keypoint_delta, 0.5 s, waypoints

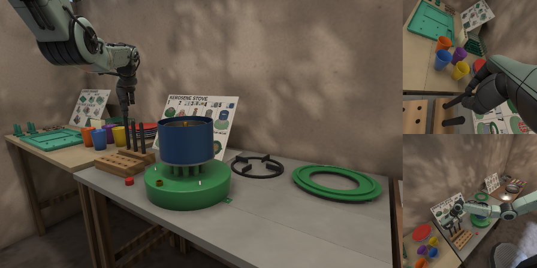R -338 142 984, 0 100 0, -38 0 92, 4, tips 19 38 148, 22 68 150, 8 53 78, -14 50 70. Base. Camera 357, -1 25 97, 100 3 0

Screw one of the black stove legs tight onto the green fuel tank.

R608473490503500505500501493t502515496i502485495m500501498r500501498 B500500500
